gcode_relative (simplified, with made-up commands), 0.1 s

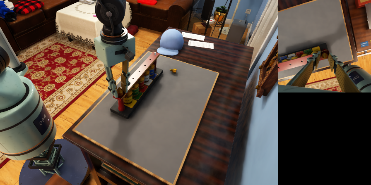R 542 -5 165, 0 0 -100, -80 -60 0, 36. Camera 622 -562 707, 0 70 -71, 100 0 0

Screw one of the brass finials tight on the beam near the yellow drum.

G91 G1 X0.0 Y0.0 Z0.0 A0.0 B0.0 C1.4 S36.5
